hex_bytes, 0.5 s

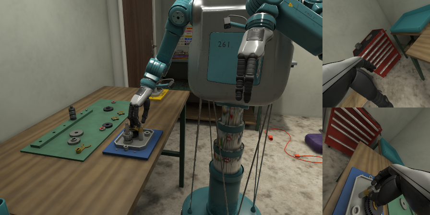R -90 373 798, -5 100 -1, -64 -4 -77, 18, tips 15 30 124, 24 64 126, 6 62 125. L 195 156 511, 0 100 0, 40 0 91, 96, tips 15 12 123, 21 -106 124, 4 -106 125. Base. Camera 471, -1 37 93, 100 2 0

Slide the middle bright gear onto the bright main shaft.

4629D571B82D7FDA256DF8077468018008B48008008C7800800800800800800800000800800800800800800800800800800800800
